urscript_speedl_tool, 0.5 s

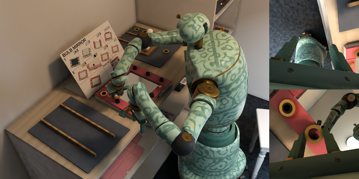R -158 1172 1227, -14 93 33, 91 -1 41, 38. L -37 1100 944, -1 100 0, -43 -1 90, 72. Base. Camera 2029, -4 68 73, 100 5 0

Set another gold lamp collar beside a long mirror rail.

speedl(in_tool([-0.034, -0.009, 0.023, -0.02, -0.01, -0.01]), a=5) # right
rq_move(255) # right
speedl(in_tool([0.000, 0.000, 0.000, 0.00, 0.00, 0.00]), a=5) # left
rq_move(88) # left
set_base([0.000, 0.000, 0.000])
